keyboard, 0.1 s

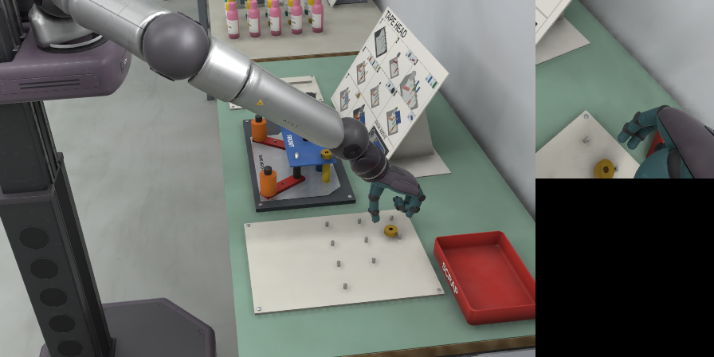R 225 788 991, 0 100 -1, 95 1 30, 54, tips 15 12 124, 24 81 126, 6 81 125, -10 40 66, -22 39 59. Base. Camera 845, -2 57 82, 100 3 0

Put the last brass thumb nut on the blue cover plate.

> f5
